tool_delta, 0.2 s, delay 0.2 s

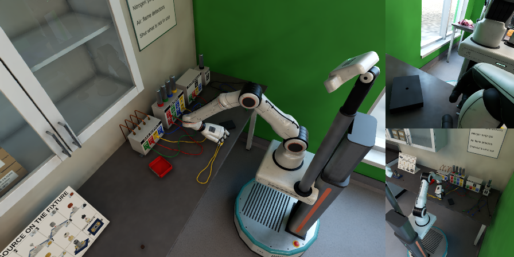R 96 1183 1009, 21 91 35, 92 -7 -38, 15, tips 24 41 155, 25 93 157, 9 62 106, -14 57 94, -31 56 84. Base. Camera 2049, -5 73 68, 100 7 0

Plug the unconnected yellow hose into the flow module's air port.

R488498522500500500501t500500500i500500500m500500499r500500500l500500500 B500500500
